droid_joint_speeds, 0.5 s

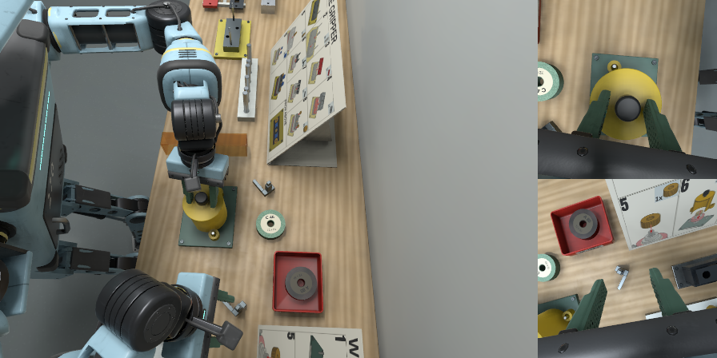R joints 116 77 -73 131 -98 97 68, 422 -364 185, 36 -11 -93, -28 -96 0, 54. L joints 108 6 -78 96 92 -82 158, 399 -114 119, -12 -34 -93, -93 36 -1, 42. Torso joints 431. Camera 480 -383 777, 10 40 -91, 98 -18 3

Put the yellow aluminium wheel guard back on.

[0.00, 0.00, 0.00, 0.00, 0.00, 0.00, 0.00, 0.51, 0.04, 0.01, 0.04, 0.00, 0.04, -0.04, 0.00, 0.46, 0.000]
